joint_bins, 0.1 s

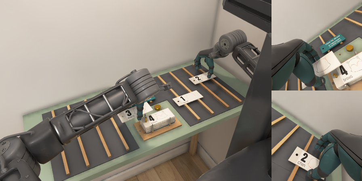R joints 42 29 -20 77 34 -72 4, 698 -325 872, 2 0 -100, 99 11 2, 61, tips 15 9 124, 24 85 126, 6 85 125, -10 41 66. L joints 69 31 -77 112 36 -93 81, 530 53 910, 2 0 -100, -99 -13 -2, 48, tips 15 -13 124, 24 -76 125, 7 -76 125, -10 -40 64. Torso joints 365. Base. Camera -22 193 1469, 75 -20 -63, -31 -95 -6

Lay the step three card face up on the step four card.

128 128 128 128 128 128 128 164 128 128 128 128 128 128 128 128 128 128 128 128 129 117 126 122 126 124 132 118 128 128 128 128 128 128 128 128 128 128 128 128 128 128 128 128
